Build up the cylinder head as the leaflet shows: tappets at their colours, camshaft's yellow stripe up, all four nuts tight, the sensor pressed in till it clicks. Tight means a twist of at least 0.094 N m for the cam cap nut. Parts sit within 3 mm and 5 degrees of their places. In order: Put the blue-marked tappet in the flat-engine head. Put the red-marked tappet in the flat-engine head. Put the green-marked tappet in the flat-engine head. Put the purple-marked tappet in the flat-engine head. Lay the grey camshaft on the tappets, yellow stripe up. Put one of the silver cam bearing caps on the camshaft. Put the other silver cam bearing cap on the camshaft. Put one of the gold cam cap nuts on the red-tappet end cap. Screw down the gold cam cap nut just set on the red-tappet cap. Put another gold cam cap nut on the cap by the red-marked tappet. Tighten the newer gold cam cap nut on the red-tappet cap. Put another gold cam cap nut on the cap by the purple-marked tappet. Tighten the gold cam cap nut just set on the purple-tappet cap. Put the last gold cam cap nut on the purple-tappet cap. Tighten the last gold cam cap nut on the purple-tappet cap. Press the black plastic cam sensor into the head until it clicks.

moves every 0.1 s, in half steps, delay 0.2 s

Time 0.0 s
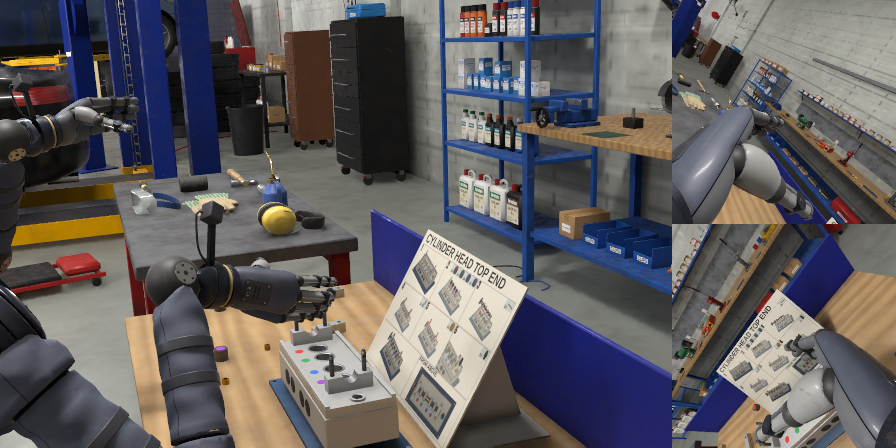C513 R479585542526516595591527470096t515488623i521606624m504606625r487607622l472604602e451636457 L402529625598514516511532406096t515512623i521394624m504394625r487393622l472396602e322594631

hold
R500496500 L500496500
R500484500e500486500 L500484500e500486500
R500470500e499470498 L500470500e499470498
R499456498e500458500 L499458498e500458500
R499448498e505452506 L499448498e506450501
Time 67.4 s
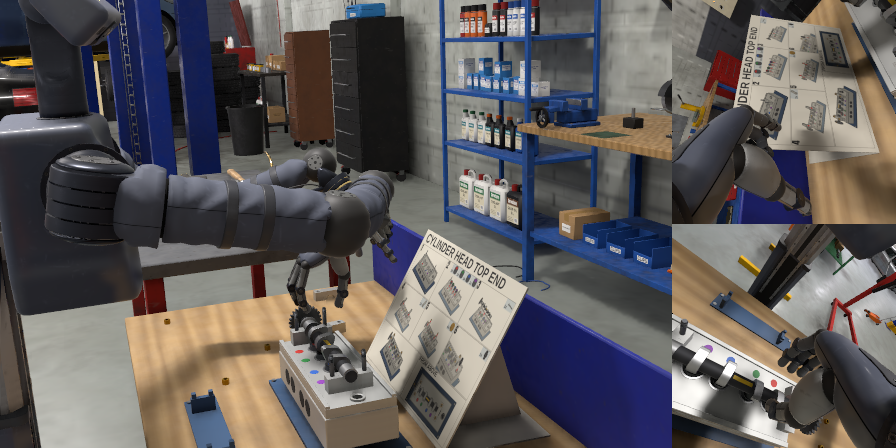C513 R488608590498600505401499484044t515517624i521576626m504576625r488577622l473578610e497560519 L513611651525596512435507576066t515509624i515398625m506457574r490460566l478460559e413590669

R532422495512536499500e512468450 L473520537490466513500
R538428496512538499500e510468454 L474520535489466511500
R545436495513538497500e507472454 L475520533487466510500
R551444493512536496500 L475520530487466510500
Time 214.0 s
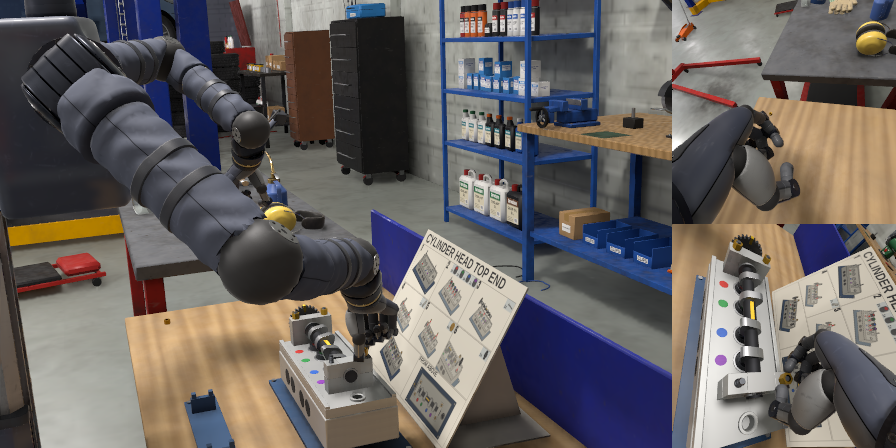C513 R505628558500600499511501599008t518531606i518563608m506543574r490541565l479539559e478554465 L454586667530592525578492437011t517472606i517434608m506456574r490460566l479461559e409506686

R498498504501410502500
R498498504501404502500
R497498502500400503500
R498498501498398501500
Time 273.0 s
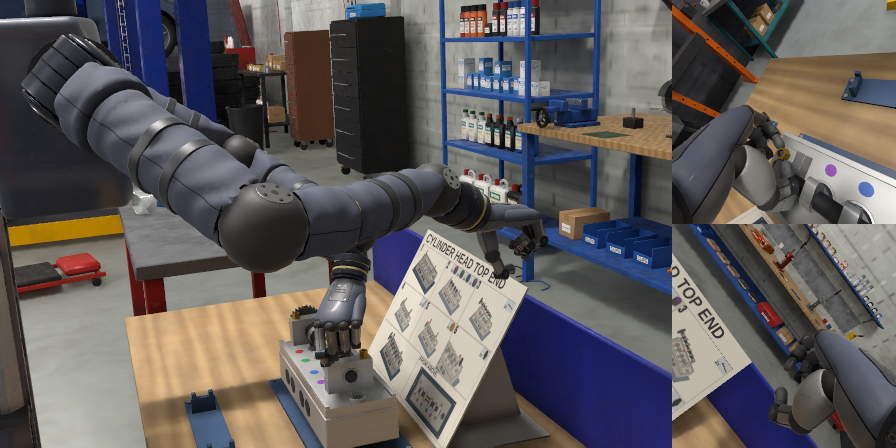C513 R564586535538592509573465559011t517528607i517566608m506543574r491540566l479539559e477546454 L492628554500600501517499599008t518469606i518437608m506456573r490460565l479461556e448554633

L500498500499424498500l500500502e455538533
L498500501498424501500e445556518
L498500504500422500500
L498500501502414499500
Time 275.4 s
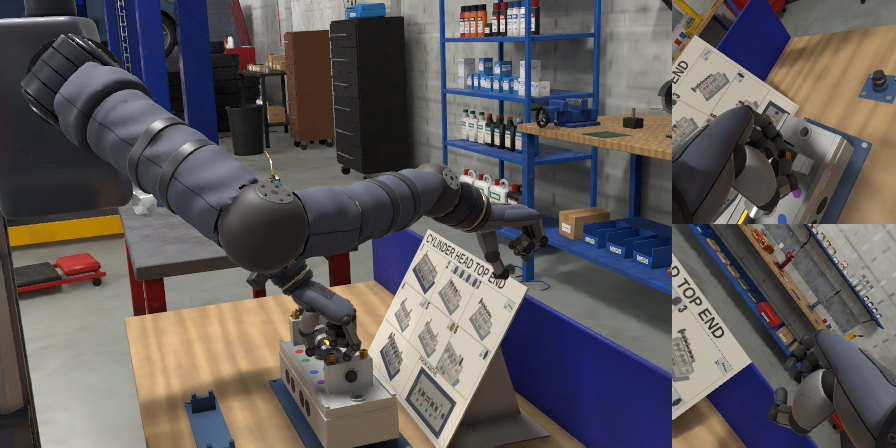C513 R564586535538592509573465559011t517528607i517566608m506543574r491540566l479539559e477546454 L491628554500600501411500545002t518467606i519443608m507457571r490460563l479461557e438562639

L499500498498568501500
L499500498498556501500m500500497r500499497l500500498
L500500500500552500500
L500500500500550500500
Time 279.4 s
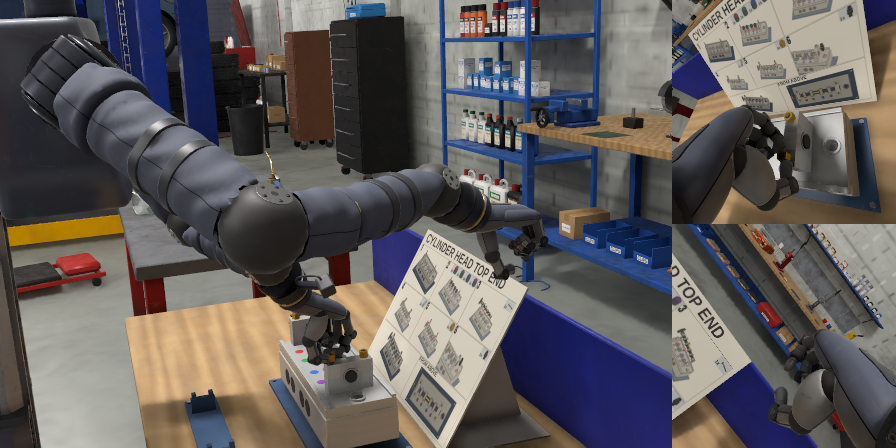C513 R564586534538592509573465559011t517528607i517566608m506543574r491540566l479539559e477546454 L491628554501600499435500424006t518469606i518439608m507456574r490460566l479461560e432576605

L500500503501538502500i501505500
L503500500501574502500t500499500i500501500
L502500499498596501500t500495498i500503497m500500499r500500499l500499499
L500500500498600501500t500492497i501506496m500500497r500500497l500500497
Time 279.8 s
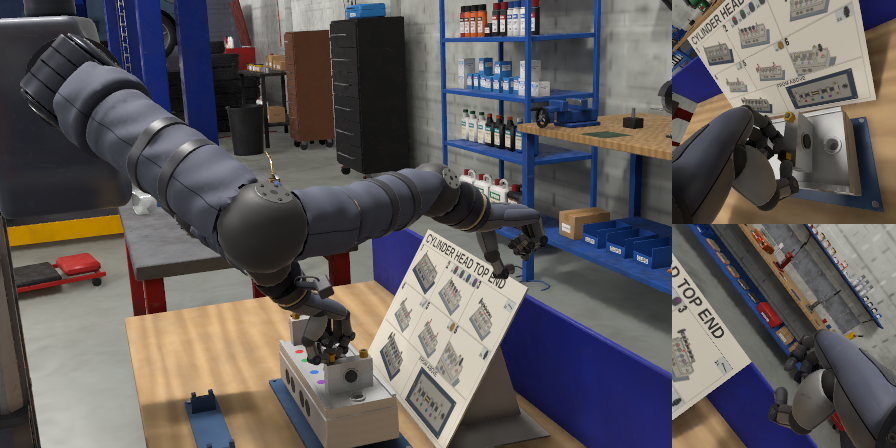C513 R564586535538592509573465559011t517528607i517566608m506543574r491540566l479539559e477546455 L491628555500600500420500440004t518469606i519444608m507456574r490460566l479461560e435573615

L500500500500602500500t501491496i502508495l501500497
L502500499500602500500m500500497r500500497l501500497e523446584
L502500499498602501500t501491496i502510495m500500497r500500497l501499497
L500500497498600501500m500500497r500500497e543422555
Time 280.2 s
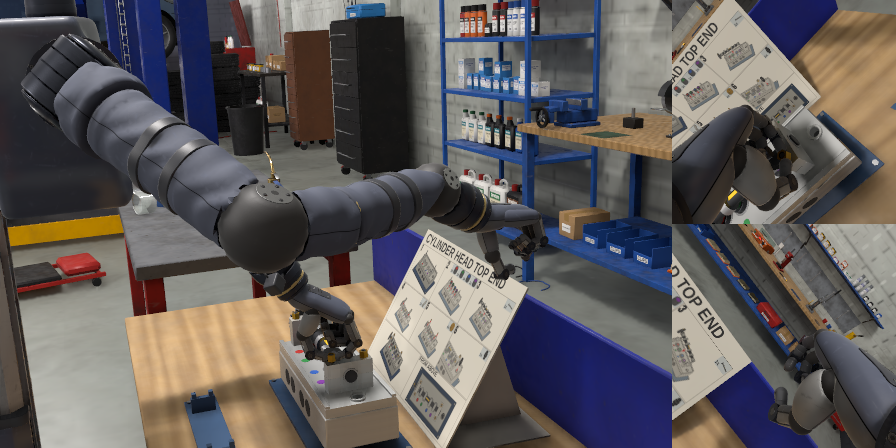C513 R564586535538592509573465559011t517528607i517566608m506543574r491540566l479539559e477546454 L491628555500600501402500519002t518467606i519443608m507456571r490460563l479461557e438566634

L500500497498590501500m500500497r500500497l500500498
L499500498498578501500m500500497r500500497l500500498
L498500497498568501500
L499500498498558501500m500500497r500499497l500499498e550422479
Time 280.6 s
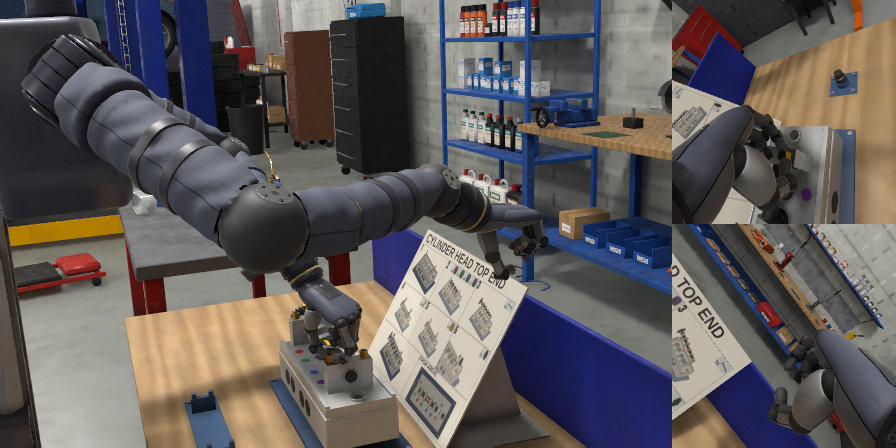C513 R564586535538592509573465559011t517528607i517566608m506543574r491540566l479539559e477546454 L492628554500600501430500572002t518466606i520443608m507456567r490460560l479460554e447549641

L500500500500550500500e531452478
L500500500500544500500e512488486
L500500500500546500500m500499498r499499499l500499499e492524493
L500500500500554500500e477558490
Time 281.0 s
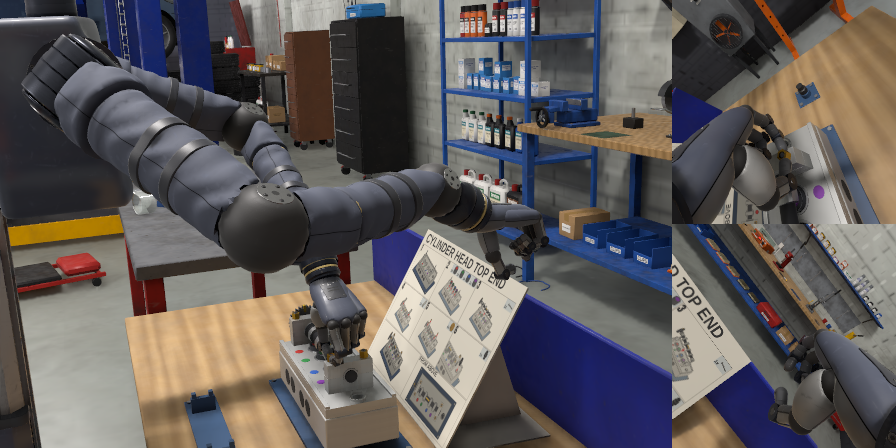C513 R564586534538592509573465559011t517528607i517566608m506543574r491540566l479539559e477546454 L492628554500600500465500594002t518466606i520443608m507456564r491459557l479459552e454539638

L500500500500562500500
L500500500500576500500r500498499
L499502498500592500500
L499500498500600500500e515518402
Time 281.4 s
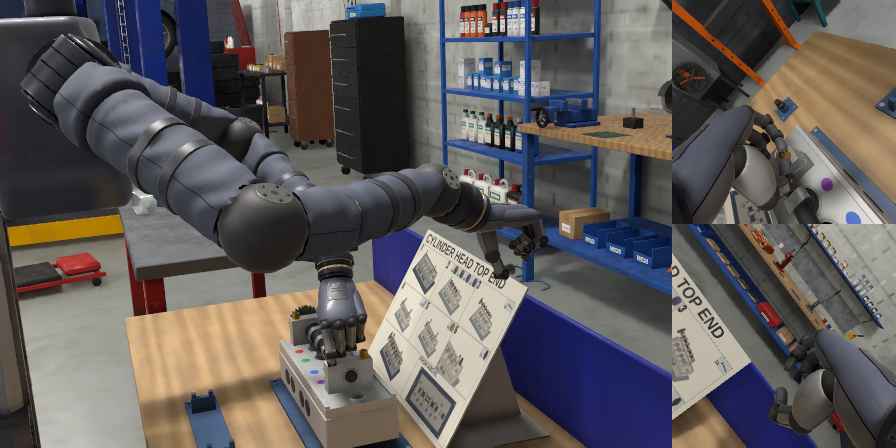C513 R564586535538592509573465559011t517528607i517566608m506543574r491540566l479539559e477546454 L491628553500600500506500600002t518466606i520443609m507455563r490458556l478459551e452548632

L497500500500600500500t501493497i500509495
L498500501500574500500t500497499i500504498
L498500501502538499500t500501500i501500500r500501500
L498500501502514499500t500502500i501498500
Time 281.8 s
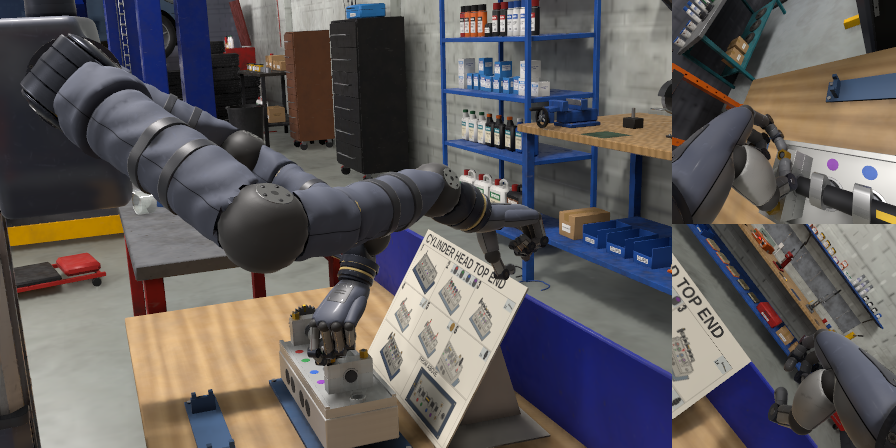C513 R564586535538592509573465559011t517528607i517566608m506543574r491540566l479539559e477546455 L491628553499600499569501573002t518466607i518443608m507455563r490457556l478459551e455550612

L500500503502504499500t500503500i501496500
Lt500504501i500496500
Lt500502500
L502500499500496500500t500500499i499497500m500501503r500501502l500501501
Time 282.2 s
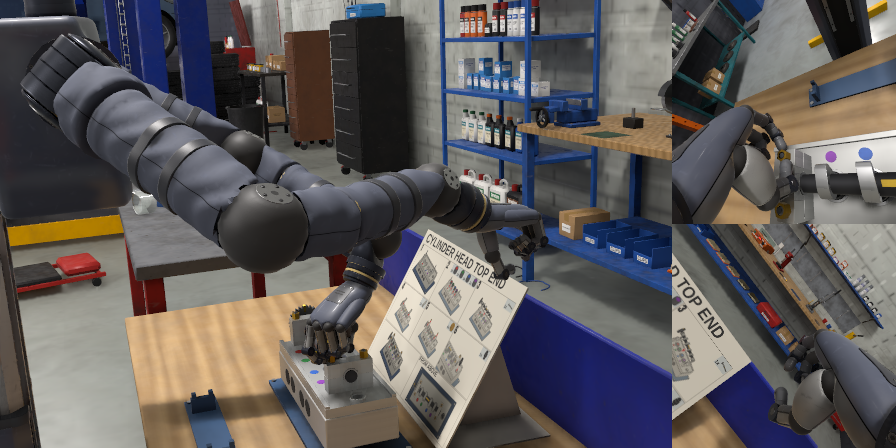C513 R564586535538592509573465559011t517528607i517566608m506543574r491540566l479539559e477546455 L491628553500600500576500565007t518470607i520439609m507455563r490458556l478459551e455549610

L502500499500464500500m500501506r500501504l500501503
L501500502502422499500i499499499l501503504
L502500506500398500500t500499500i499500499m500500506r500501506l501501505
L502498506499394498500m500500506r500501505
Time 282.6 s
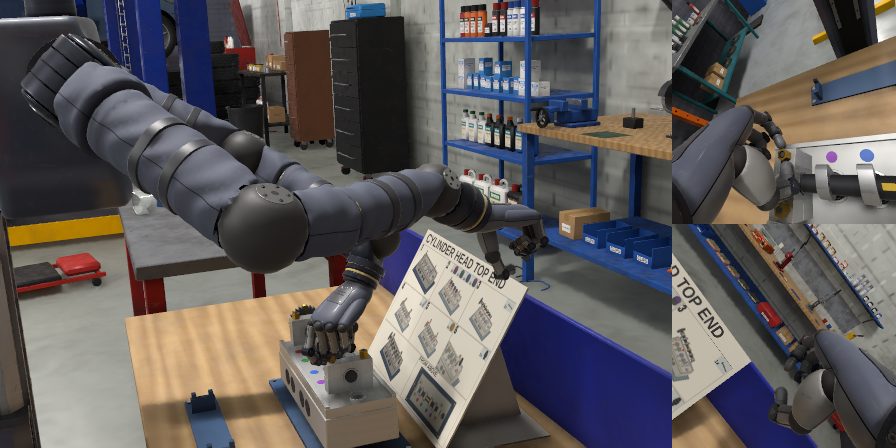C513 R564586534538592509573465559011t517528607i517566608m506543574r491540566l479539559e477546454 L491628553500600501563500578008t518470606i519436609m507456567r490459559l478460553e453551619

L500498503499404498500r500501505l500500503
L499500498497418500500r500500502
L499500498497428500500r500500502l500500502
L500500500499432498500e479508532
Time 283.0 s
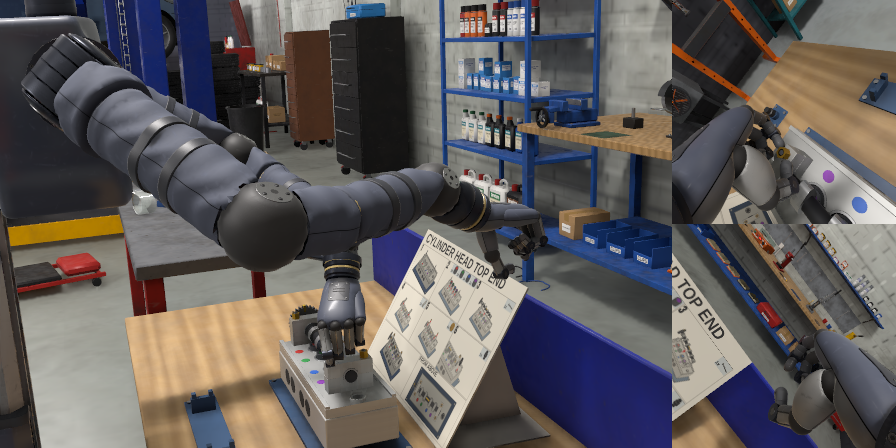C513 R564586535538592509573465559011t517528607i517566608m506543574r491540566l479539559e477546455 L491628554500600501496499600008t518469606i518437608m507456573r490460565l479461558e447553637

L498498501500430500500m500500501
L497500502500426500500
L500500503499420498500
L498500501499408498500
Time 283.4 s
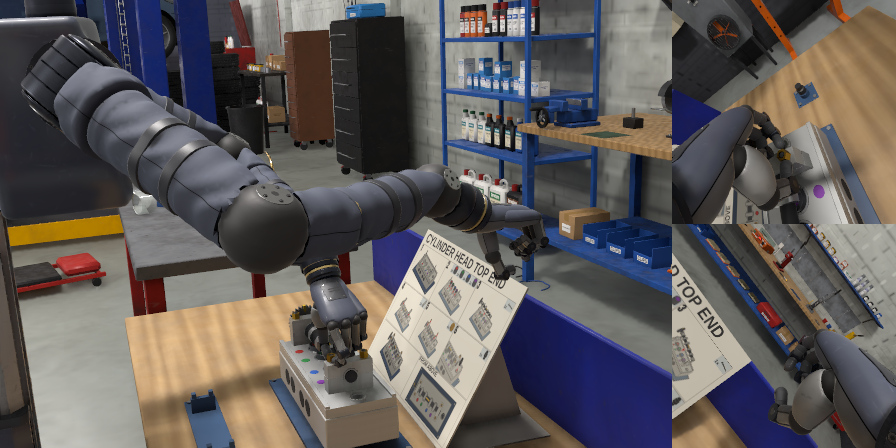C513 R564586535538592509573465559011t517528607i517566608m506543574r491540566l479539559e477546454 L491628554499600500447499585007t518469606i518437608m507456574r490460566l479461559e441558641

L500500503502396499500
L500500503503390500500e449572423
L498500501503390500500
L498500501502390499500
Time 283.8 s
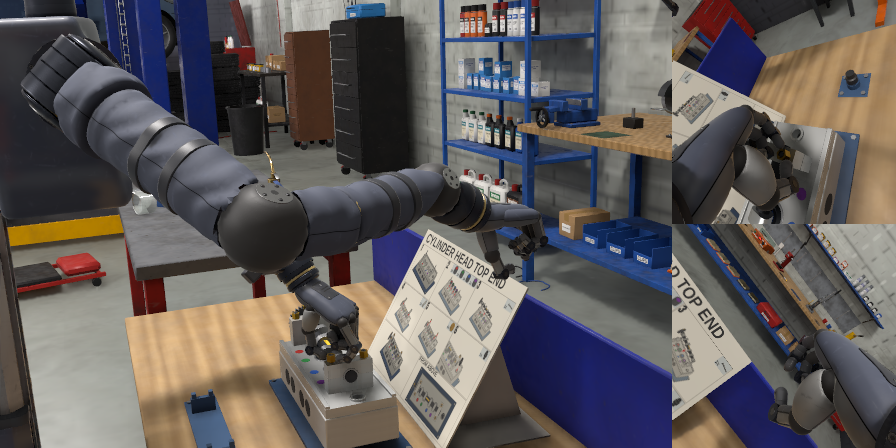C513 R564586535538592509573465559011t517528607i517566608m506543574r491540566l479539559e477546454 L491628555499600499402500522007t518469606i518437608m507456574r490460566l479461559e428574631

L496502501503390500500e494522392
L494502499504390502500e534488404
L496500498503398500500i500504500e555468421
L500500500503440500500i500505500e545470457
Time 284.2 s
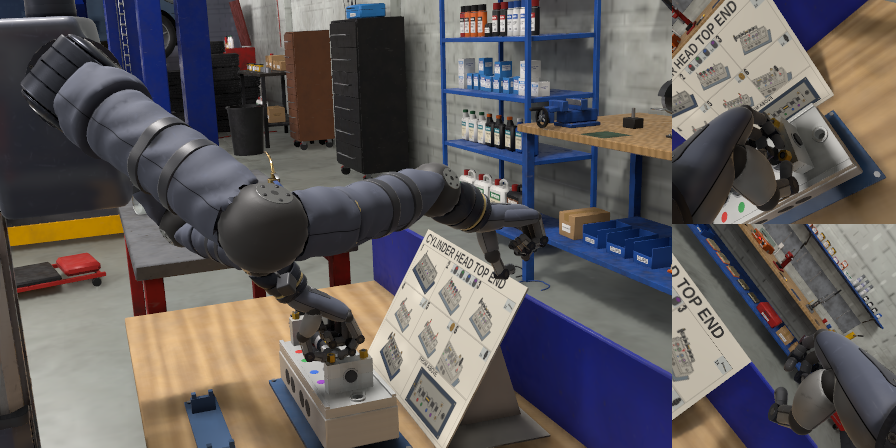C513 R564586535538592509573465559011t517528607i517566608m506543574r491540566l479539559e477546455 L491628555500600499412499453008t518469606i518437608m507456574r490460566l479461559e427579611

L501500502504486502500
L498500504502508503500i501505500e516488510
L497500502501518502500i501505500
L501500502500548500500i501505500e513486556
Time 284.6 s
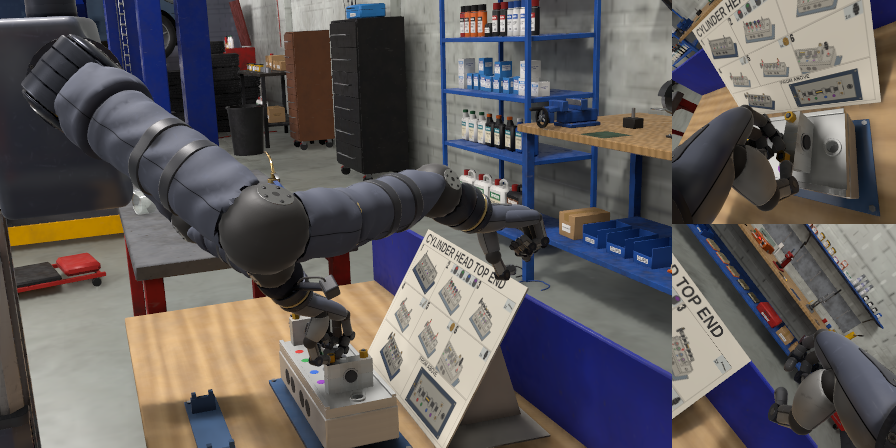C513 R564586534538592509573465559011t517528607i517566608m506543574r491540566l479539559e477546454 L491628555500600500432500426005t518469606i518441608m507456574r490460566l479461559e433575607

L502500499498584501500t500497499i500501499
L502500499498602501500t500494498i500504497m500500497r500500497l500500498
L500500500498604501500t500490496i501507495
L500500500500604500500i502508495m500500497r500500497l501500497
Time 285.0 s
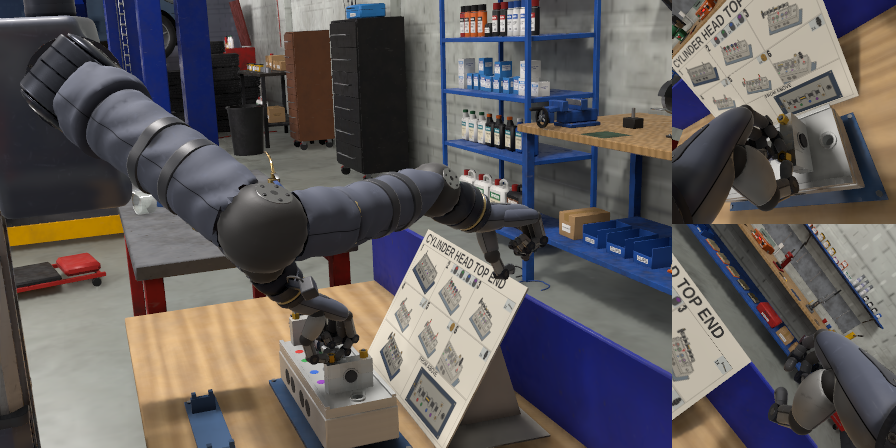C513 R564586535538592509573465559011t517528607i517566608m506543574r491540566l479539559e477546454 L491628555500600500407500462003t518468606i519443608m507456574r490460566l479461559e436571622

L502500499500604500500t501491496i502510495m500500497r500500497e525442577
L502500499498604501500m500500497r500500497l501499498
L500500497498600501500m500500497r500500497l501499498e549416543
L499500498498586501500i502511494m500500497r500500497l500500498
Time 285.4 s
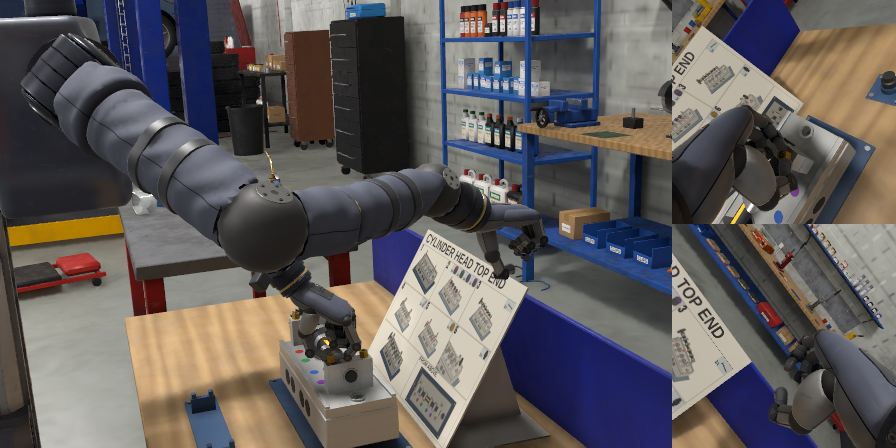C513 R564586535538592509573465559011t517528607i517566608m506543574r491540566l479539559e476546454 L491628554500600501407500537002t518466606i519443608m507456570r490460562l479461556e441559639

L499500498498570501500m500500497l500500498
L499500498498560501500i502510494m500500497r500499497l500500498
L497500500500552500500e546426471
L500500500500544500500m500500497l500499498e527460476
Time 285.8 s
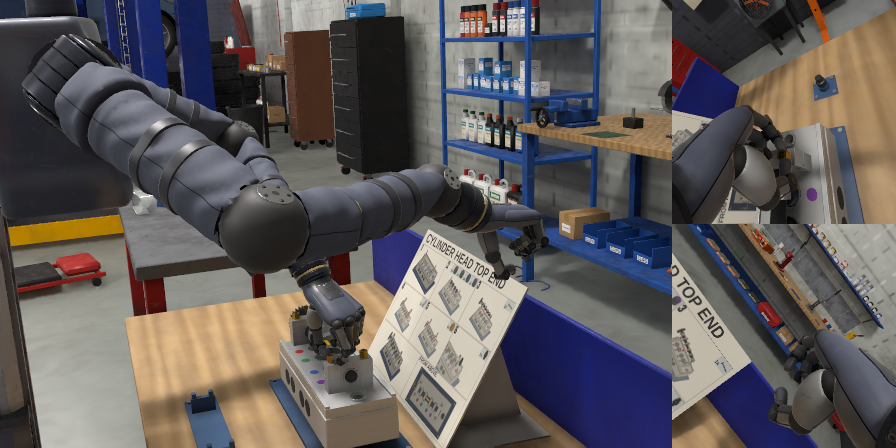C513 R564586535538592509573465559011t517528607i517566608m506543574r491540566l479539559e477546454 L492628554500600500445500583002t518466606i519443608m507456566r491460559l479460553e452541640

L500500500500540500500e503506490
L500500500500546500500i501511494m500499498r499499499e480548498
L500500500500556500500e473568491
L500500500500566500500
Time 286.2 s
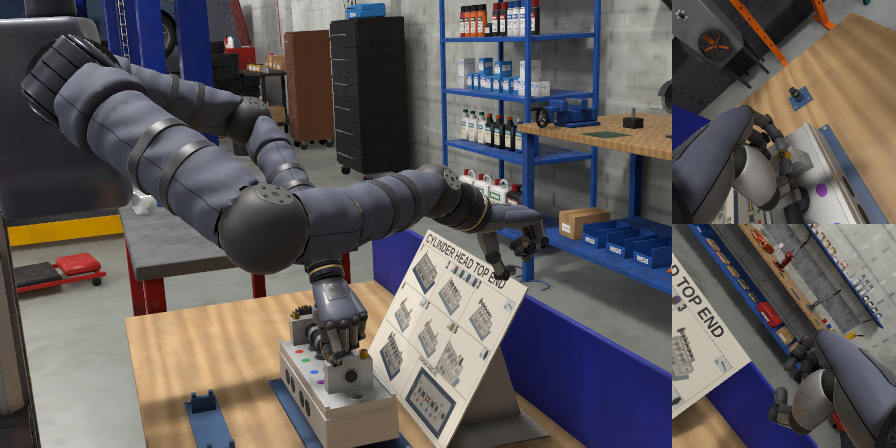C513 R564586535538592509573465559011t517528607i517566608m506543574r491540566l479539559e477546454 L492628554500600500480500598002t518466606i519443608m507456563r490459557l479459551e454541637

L500500500500582500500r500498499l500499499
L499500498500594500500
L499500498500600500500e512520396
L497500500500598500500t500494497i501508496
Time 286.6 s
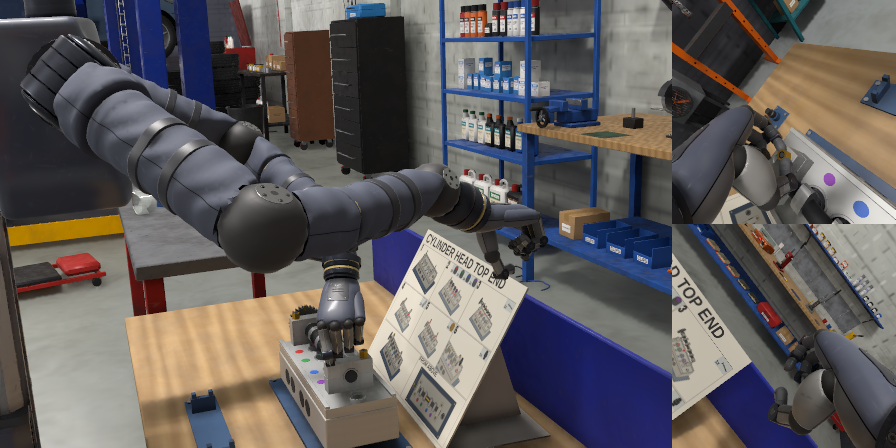C513 R564586535538592509573465559011t517528607i517566608m506543574r491540566l479539559e477546454 L491628553500600500528500596002t518466606i518443609m507455563r490457556l478458551e453549626

L498500501500568500500t500498499i501503499
L498500501502532499500t500501500i500499500r500501500
L498500501502510499500t500502500i500498500
Lt500504501i499496499
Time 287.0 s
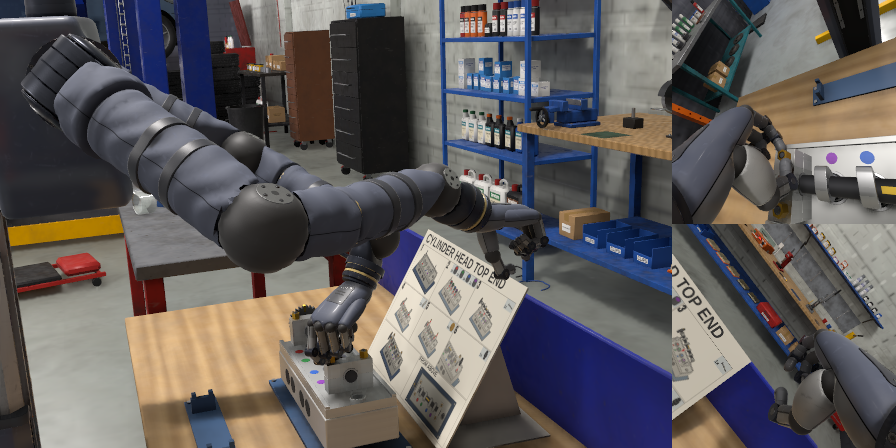C513 R564586534538592509573465559011t517528607i517566608m506543574r491540566l479539559e477546455 L491628553499600499576501565002t518466606i518443609m507455563r490457556l478458550e455550610

Lt500504500
Lt500502500
L502500499500492500500t500499499i500497500m500501505r500501502l500501501
L503500500502458499500i500498500m500501506r500502506l501502505
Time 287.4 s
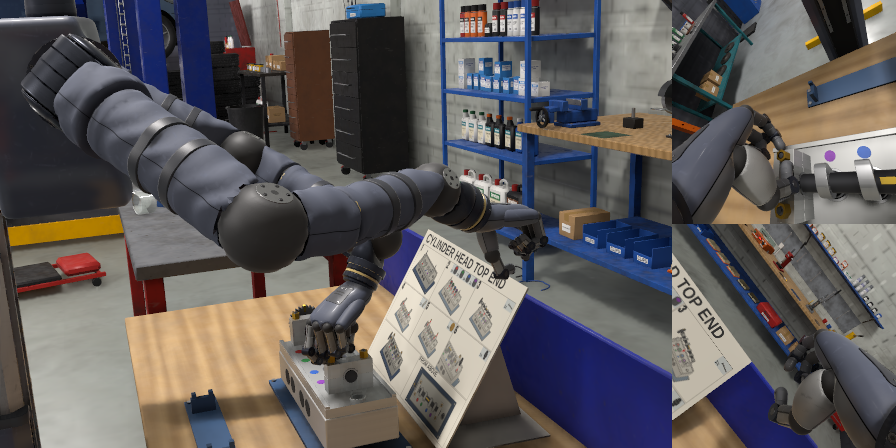C513 R564586535538592509573465559011t517528607i517566608m506543574r491540566l479539559e477546455 L491628553500600500577500564009t518471607i518439608m507455563r490458556l478458550e455550609

L502502503502420499500i500499500m500500506r500501505l501503505
L502500506499398498500m499500506r500501503l501502506
L501498504497396500500t499500500m499500505r500500502
L500498503497408500500m500501504r500500502l500500503
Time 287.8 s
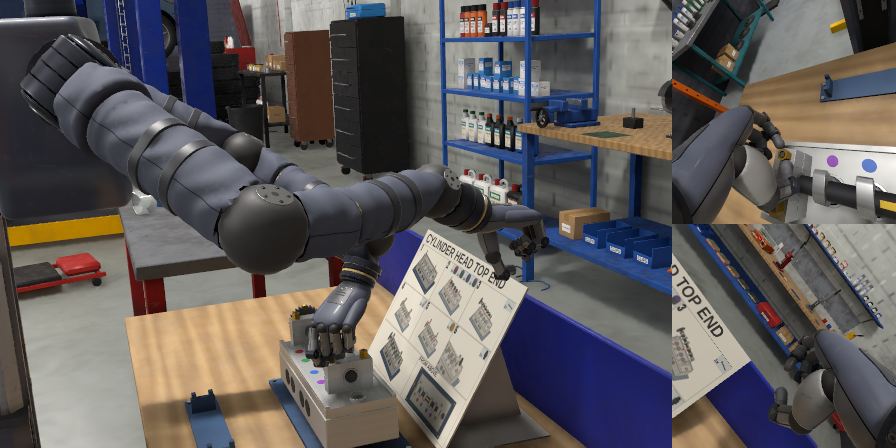C513 R564586534538592509573465559011t517528607i517566608m506543574r491540566l479539559e476546454 L491628553500600501547499588008t518469606i518437608m507456569r490459561l479461555e451553625

L500498500499418498500m500500502r500500502
L500498500499426498500r500500502l500500502
L500498500497430500500m500500501r500500502e479508532
L498500501498432501500r500500502
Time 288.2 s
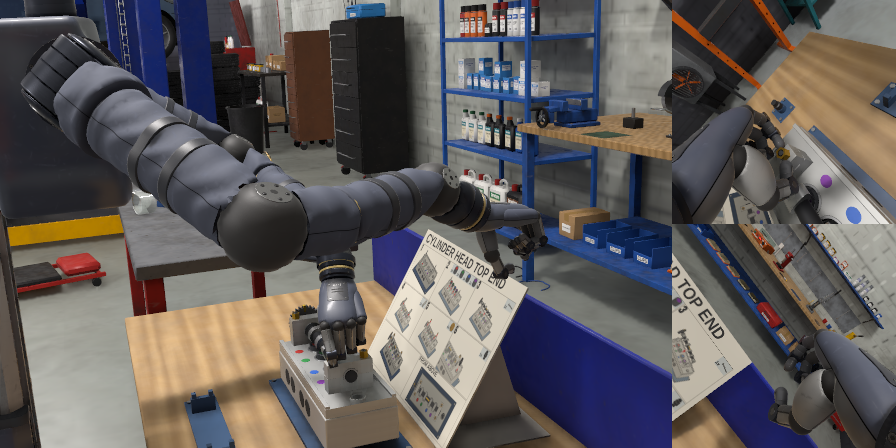C513 R564586535538592509573465559011t517528607i517566608m506543574r491540566l479539559e477546454 L492628554500600501483499599007t517469606i518437608m506457573r490459563l479461558e446553639

L497500502500428500500r500500502
L498500501500420500500
L498500501502410499500
L500500503502402499500
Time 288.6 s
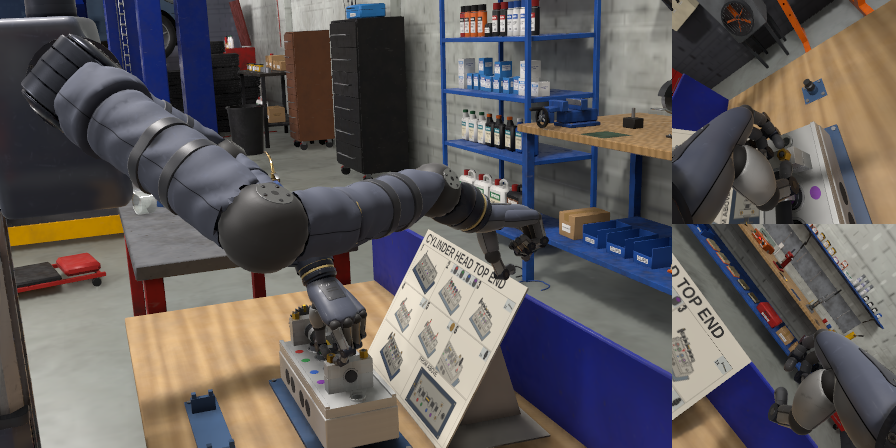C513 R564586535538592509573465559011t517528607i517566608m506543574r491540566l479539559e477546454 L491628554499600500430500572007t517469606i518437608m506457574r490459566l479461560e437562641

L500500503502396499500
L498502501502394499500
L498502501503394500500e472544400
L496502501503394500500e490524396
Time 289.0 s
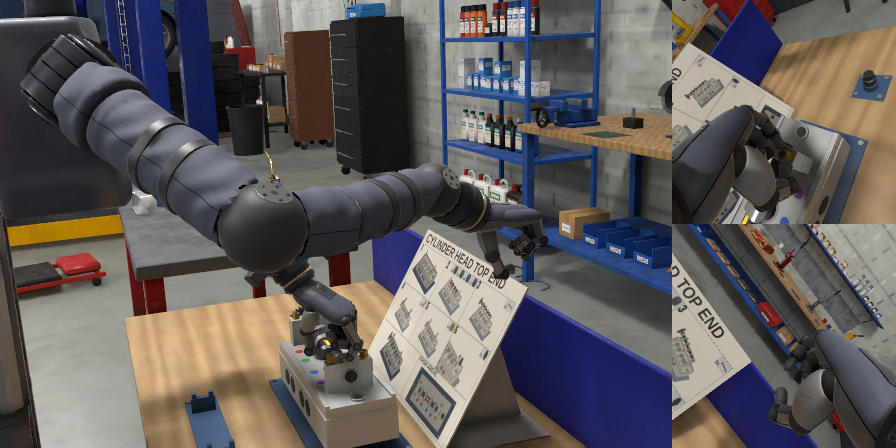C513 R564586535538592509573465559011t517528607i517566608m506543574r491540566l479539559e477546454 L491628555500600499401500516007t517469606i518437608m506457574r490459566l479461560e425578627

L496500498503394500500e519498404
L496502498501396502500i500501500e549474416
L498500501504426502500i500505500e551468445
L500498503504470502500e534478481
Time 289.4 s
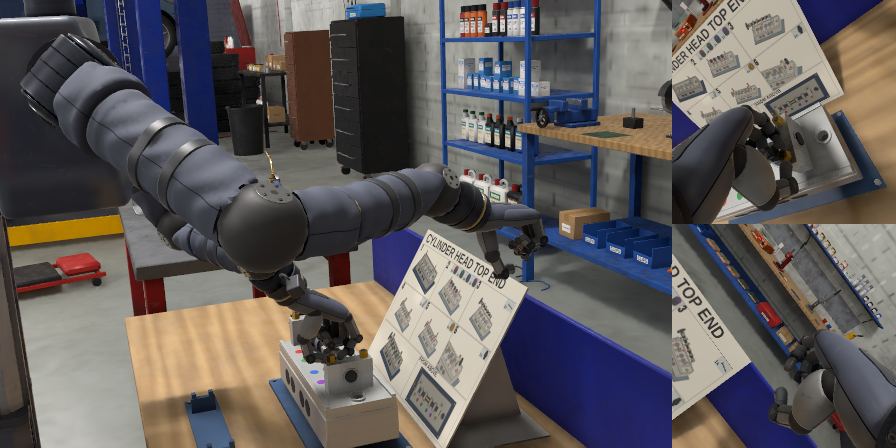C513 R564586535538592509573465559011t517528607i517566608m506543574r491540566l479539559e477546455 L491628554501600499418500442007t517469606i518437608m506457574r490459566l479461560e428578608

L498498501501500502500i501505500
L497500502501512502500i501505500e515490516
L500500503501536502500i501505500
L503502500501572502500t500499500i500501499
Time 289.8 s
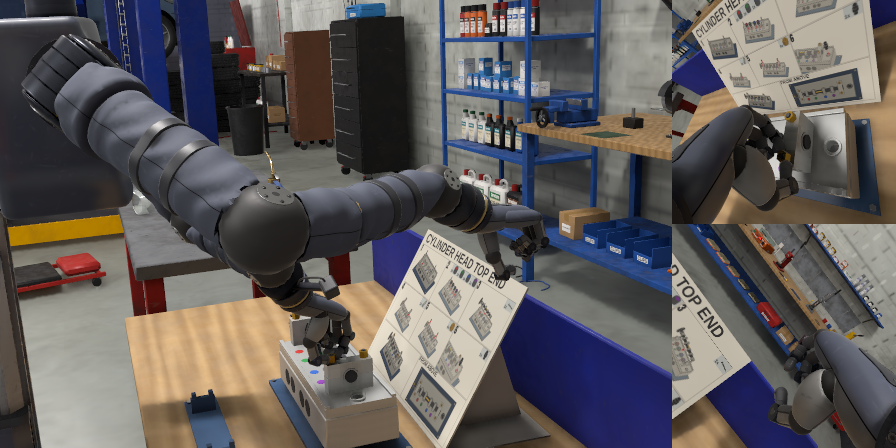C513 R564586535538592509573465559011t517528607i517566608m506543574r491540566l479539559e477546454 L491628555501600500431500428005t517469606i519442608m506457574r490459566l479461560e433575607

L502502499498596501500t501495498i501504497m500500498r500500498l500499498
L500500500498604501500t501491497i501507495m500500497r500500497l501500497
L500500500498606501500t501491496i501508495m500500497l501500497e517456596
L502500499498606501500t501491496i502510495m500500497r500500497l501499497
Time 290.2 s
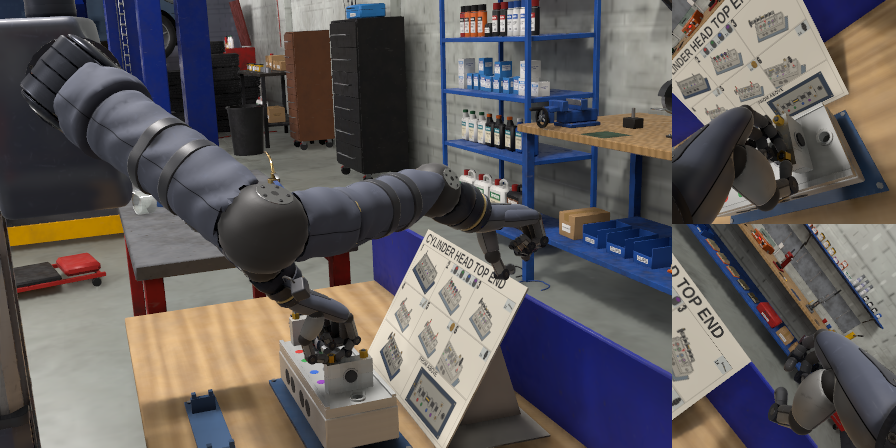C513 R564586535538592509573465559011t517528607i517566608m506543574r491540566l479539559e477546454 L491628555500600500402500482002t518467606i519443608m506457573r490459564l479461558e435571625

L502500499498604501500m500500497r500500497l501500497e534432572
L500500497498604501500m500500497l500500498
L500500497498594501500m500500497r499500497l500500498e553412529
L499500498497576500500
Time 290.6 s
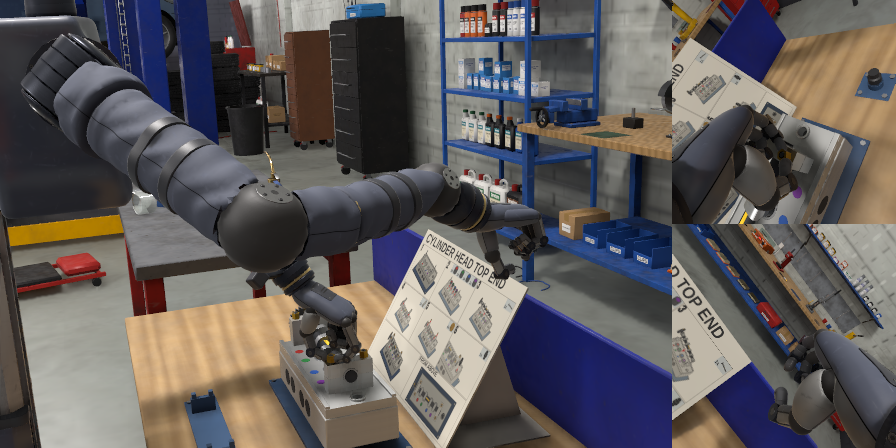C513 R564586535538592509573465559011t517528607i517566608m506543574r491540566l479539559e477546454 L491628554500600501412499548001t518466606i521443608m506457569r491460561l479460555e442557640

L499498498497562500500m500500497r500499497l500499498
L499498498498556501500e545434480
L500498500500550500500m500500497r500499498l500499498e528462481
L500498500500546500500e509494485
